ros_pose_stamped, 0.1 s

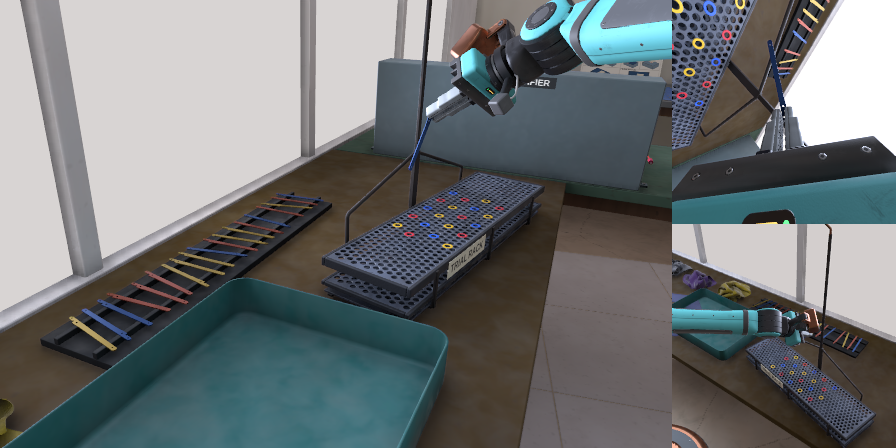R 725 -170 257, 79 13 -60, 27 80 54, 5. Base. Camera 189 600 438, 65 -65 -39, -70 -72 2
pose: {position: {x: 0.7251, y: -0.1703, z: 0.2571}, orientation: {x: 0.249, y: 0.858, z: 0.194, w: 0.405}}
gripper: {position: 0.0051}
base: {forward: 0.0000, left: 0.0000, turn_left: 0.000}

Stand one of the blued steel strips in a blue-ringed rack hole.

pose: {position: {x: 0.7301, y: -0.2495, z: 0.2661}, orientation: {x: 0.077, y: 0.879, z: 0.121, w: 0.455}}
gripper: {position: 0.0062}
base: {forward: -0.0001, left: 0.0000, turn_left: 0.000}
